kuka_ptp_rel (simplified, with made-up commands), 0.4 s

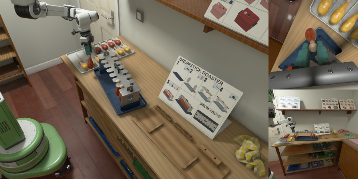R joints -34 65 91 131 -71 -99 -46, 572 -187 1089, -2 -11 -99, 75 65 -9, 23. Torso joints 594. Base. Camera 24 -1334 1905, 46 56 -68, 77 -63 0

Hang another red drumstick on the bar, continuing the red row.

PTP_REL {A1 19.99, A2 0.42, A3 -3.22, A4 -9.54, A5 0.59, A6 0.03, A7 -22.96}
GRIP(17.4)
